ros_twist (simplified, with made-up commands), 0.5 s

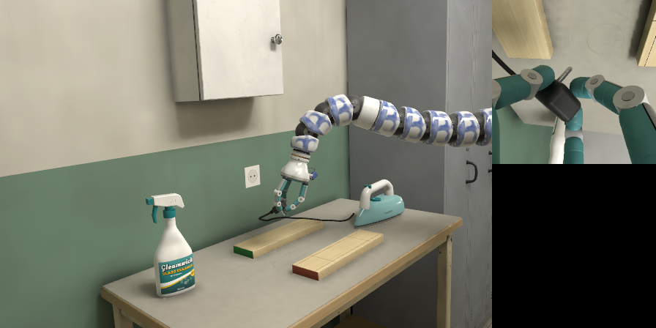R 802 307 158, 15 30 -94, -85 53 3, 23, tips 0 -28 145, 4 2 144, -23 13 145. Camera -58 1285 517, 71 -68 -16, -70 -72 -6

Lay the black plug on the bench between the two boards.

twist: {linear: {x: -0.009, y: 0.048, z: -0.135}, angular: {x: 0.01, y: -0.02, z: 0.13}}
gripper: {position: 0.008}
thumb: {thumb_x: 0.000, thumb_y: 0.000, thumb_z: 0.000}
index: {index_x: 0.000, index_y: 0.000, index_z: 0.000}
middle: {middle_x: 0.000, middle_y: 0.000, middle_z: 0.000}
